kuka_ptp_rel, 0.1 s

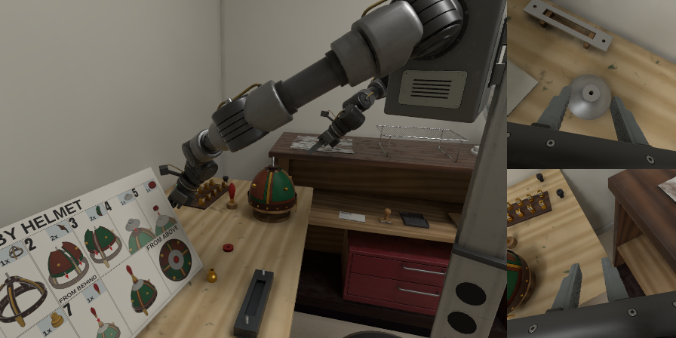R joints 62 43 -104 123 -21 -69 -66, 495 -185 187, 69 12 -72, 17 -98 0, 29. L joints 53 31 -78 54 -32 -48 -54, 680 421 71, 48 40 -78, 64 -77 0, 55. Torso joints 915. Base. Camera -80 914 524, 59 -74 -33, -78 -63 1

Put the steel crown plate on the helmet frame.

R: PTP_REL {A1 0.00, A2 0.05, A3 -0.06, A4 0.04, A5 0.16, A6 -0.01, A7 -0.12}
L: PTP_REL {A1 -0.01, A2 0.04, A3 0.01, A4 0.12, A5 -0.04, A6 -0.08, A7 0.05}
